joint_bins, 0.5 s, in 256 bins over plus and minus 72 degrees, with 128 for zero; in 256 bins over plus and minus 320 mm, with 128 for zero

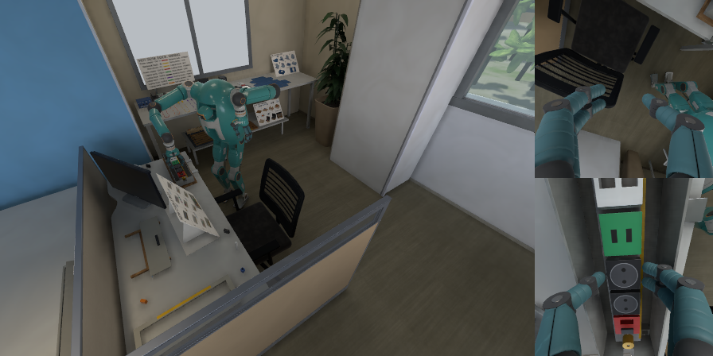R joints 87 33 -89 79 -94 70 95, 493 -61 805, 1 -1 -100, -87 49 -1, 51, tips 0 -35 146, 12 33 147, -12 33 147. L joints 128 107 -107 99 -71 97 -83, 370 485 1118, 1 0 -100, -16 -99 0, 51, tips 0 35 146, 12 -33 147, -12 -34 146. Torso joints 479. Base. Camera 1311 1183 1815, -65 -37 -66, -48 88 -3

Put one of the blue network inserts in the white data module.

133 138 131 134 133 134 116 69 128 132 128 128 125 128 128 124 128 128 128 128 128 128 128 128 104 128 128 128 128 128 128 128 128 128 128 128 128 128
